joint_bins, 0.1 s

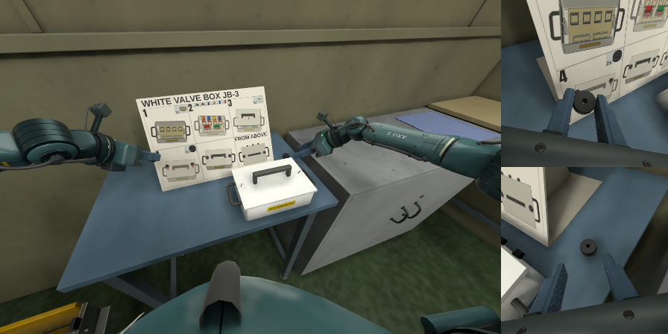R joints 83 54 -96 74 -52 43 -56, 618 -264 58, 43 60 -67, 82 -58 1, 46. L joints 116 67 -119 119 -111 39 38, 527 229 152, 67 -32 -67, -44 -90 0, 27. Torso joints 410. Base. Head -7 41. Camera 113 -10 445, 75 -9 -66, -12 -99 0

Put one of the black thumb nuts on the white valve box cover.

128 128 128 128 128 128 128 107 130 120 126 139 113 131 150 39 127 128 128 128 128 128
